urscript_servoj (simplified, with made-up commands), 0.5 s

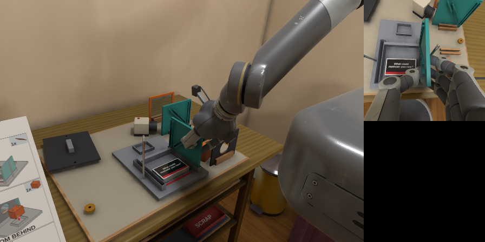R joints 62 72 47 139 42 -65 32, 516 -72 121, 57 -9 -82, 1 -99 11, 2, tips 0 -11 175, 30 14 177, 0 13 178, -30 13 177. Torso joints 976. Base. Camera 59 363 504, 69 -57 -45, -61 -79 7
servoj([1.0802, 1.2509, 0.8229, 2.4223, 0.7259, -1.1418, 0.5503])
rq_move(252)
set_thumb([0.000, -0.011, 0.175])
set_index([0.030, 0.014, 0.177])
set_middle([0.000, 0.013, 0.178])
set_ring([-0.030, 0.013, 0.177])
set_torso([0.976])
set_base([0.000, 0.000, 0.0000])

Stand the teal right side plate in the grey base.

servoj([1.0766, 1.2677, 0.8115, 2.4152, 0.7107, -1.1502, 0.5569])
rq_move(255)
set_thumb([0.000, 0.015, 0.161])
set_index([0.030, -0.001, 0.171])
set_middle([0.000, -0.001, 0.172])
set_ring([-0.030, 0.000, 0.172])
set_base([0.000, 0.000, -0.0003])
